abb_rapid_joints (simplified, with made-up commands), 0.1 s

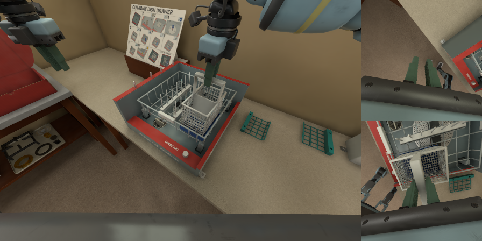R joints 142 22 -93 84 -70 96 9, 532 -87 300, 3 1 -100, 81 -58 2, 17. L joints 138 44 -91 61 96 -108 19, 597 404 310, -1 0 -100, 3 -100 0, 16. Torso joints 383. Base. Camera 200 1 501, 65 0 -76, 0 -100 0
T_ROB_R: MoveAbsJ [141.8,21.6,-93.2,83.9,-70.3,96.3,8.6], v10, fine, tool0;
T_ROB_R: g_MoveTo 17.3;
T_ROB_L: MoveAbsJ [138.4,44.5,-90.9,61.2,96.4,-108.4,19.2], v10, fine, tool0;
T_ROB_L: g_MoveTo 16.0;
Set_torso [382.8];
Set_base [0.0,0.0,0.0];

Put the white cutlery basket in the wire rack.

T_ROB_R: MoveAbsJ [141.1,21.9,-93.4,84.8,-70.8,95.5,9.0], v50, fine, tool0;
T_ROB_R: g_MoveTo 9.0;
Set_base [0.0,-0.1,0.0];
